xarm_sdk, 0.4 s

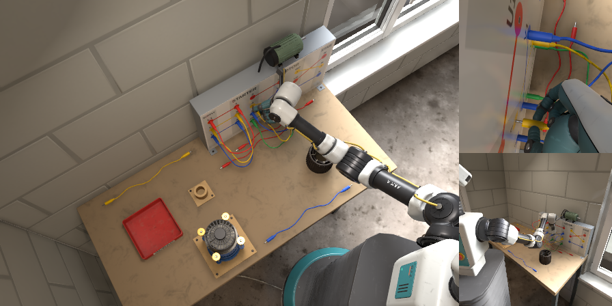R 620 -467 158, 80 23 -56, -46 -36 -81, 1, tips 17 34 107, 19 56 108, 7 45 63, -10 44 56, -22 42 51. Base. Camera 414 201 1418, 18 -35 -92, -94 -35 -5
arm.set_servo_cartesian([620.4, -466.9, 158.1, -124.6, -10.5, -66.7])
arm.set_gripper_position(9)
arm.move_thumb(17.2, 34.1, 106.9)
arm.move_index(18.5, 55.6, 108.3)
arm.move_middle(6.7, 44.8, 62.8)
arm.move_ring(-9.8, 43.5, 55.6)
arm.move_little(-22.0, 41.7, 50.8)
base.move(0.0, 0.0, 0.0)

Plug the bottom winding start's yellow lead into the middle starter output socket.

arm.set_servo_cartesian([625.0, -469.8, 157.2, -123.9, -10.7, -67.3])
arm.set_gripper_position(0)
arm.move_thumb(19.1, 51.2, 96.9)
arm.move_index(21.6, 40.5, 98.2)
arm.move_middle(6.7, 44.8, 63.8)
arm.move_ring(-9.8, 42.5, 56.6)
arm.move_little(-21.5, 41.1, 51.5)
base.move(0.1, 0.0, 0.0)
